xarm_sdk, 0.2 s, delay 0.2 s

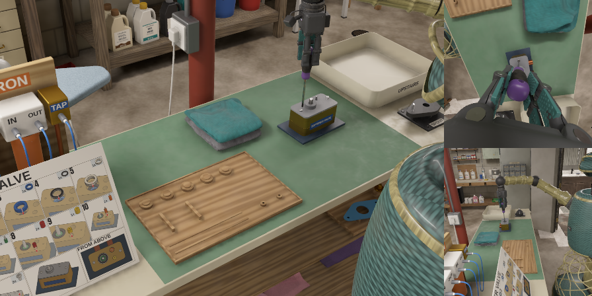R 728 -326 269, -2 -3 -100, 86 -51 -1, 31. Base. Camera -243 816 1043, 61 -52 -60, -63 -77 3
arm.set_servo_cartesian([727.9, -326.0, 269.3, -179.7, 2.2, 59.7])
arm.set_gripper_position(234)
base.move(0.0, 0.0, 0.0)

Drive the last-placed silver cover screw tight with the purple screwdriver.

arm.set_servo_cartesian([729.6, -323.8, 261.8, -179.7, 2.3, 59.6])
arm.set_gripper_position(166)
